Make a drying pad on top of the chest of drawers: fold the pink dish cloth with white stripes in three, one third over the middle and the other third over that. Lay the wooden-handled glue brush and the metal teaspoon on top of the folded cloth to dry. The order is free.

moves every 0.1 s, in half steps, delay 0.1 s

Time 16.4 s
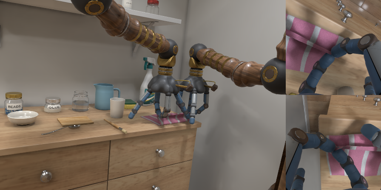C511 R560564507500600499401500516000t500491663i616500677m500510662r385500677e599505411 L523564482500600500529500404000t500508663i629500671m500490663r374500673e464464401

R497504503
Rm500489493 Lr500500499
Lm500511492r499500499
Rm500490493 Lr500500499
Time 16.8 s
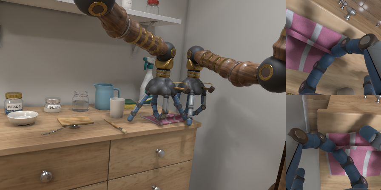C511 R559566509500600500401500516000t500491663i616500677m500510662r385500677e598504412 L521566484499600500531500405000t500508663i629500671m500490663r377500674e466464402

R501502498t500505495i502500499m500491493r497500499 L496502499t500494495i502500499m500510493r499500499
R500504500t500501497i513500493m500496496r488500494 L494504504501500498500t500499497i507500495m500504496r491500495
R499504502t500495499i523500487m500504499r477500487 L493504506t500506499i511500492m500497499r484500489
R496506505t500493501i527500482m500507501r478500487 L491506505t500508500m499494500r480500485
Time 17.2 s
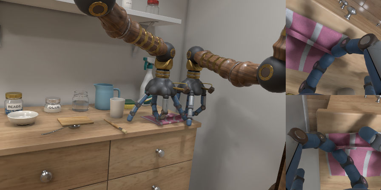C511 R558567509500600500401500516000t500490662i619500675m500510662r382500676e597504412 L521567485500600500531500405000t500509663i630500670m501490663r374500672e466464402

R493506508t500493502m499508502r484500489 L491506507t500508500m499492501
R489502511t500496501i510500492m500505502r489500491 L491504512i505500496m500495501
R485496516t500499500r493500494 L487498516t500501500i505500496
R482492523 L481492520500500500500i505500496
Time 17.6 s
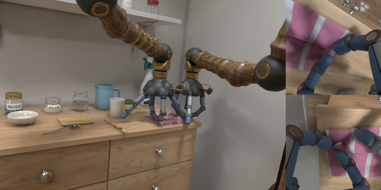C511 R557568512500600500401500516014t500483663i645500658m500517663r359500662e596504414 L519568487500600500531500405014t500517662i639500663m500483663r355500658e467464403

R487490523502492501500t500495500m500505500 L478488517500498500500t500505500i505500495m500494500
R494486521502478501500t500490500m500510500 L479488509500494500500t500511500m500489500
R503486520501462498500t500490500m500510500 L476488501500488500500t500510500e490490503
R506484528501446498500 L468484498500482500500
